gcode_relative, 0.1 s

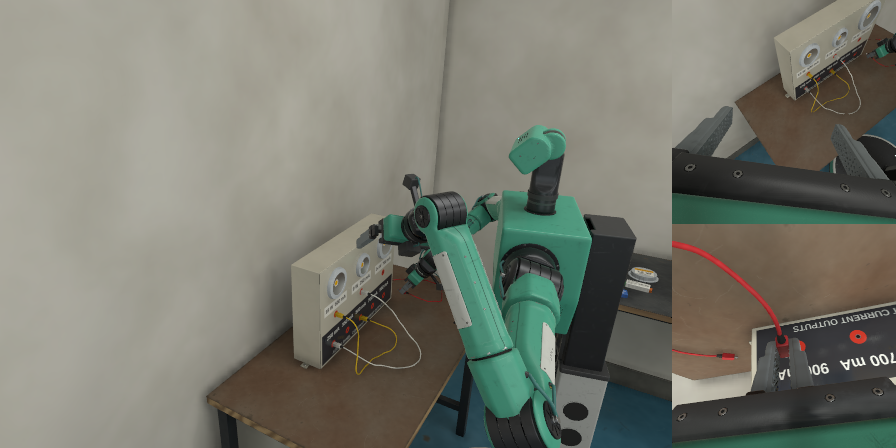R 452 -342 99, 54 -15 -83, 27 96 0, 12. L 387 386 616, 56 -54 -63, -81 -54 -25, 110. Camera 206 1312 1048, 28 -88 -38, -95 -31 1

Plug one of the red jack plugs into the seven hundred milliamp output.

T1 G91 G1 X11.0 Y20.0 Z-7.0 A0.6 B0.4 C0.5 S0.2
T2 G91 G1 X0.1 Y0.0 Z0.0
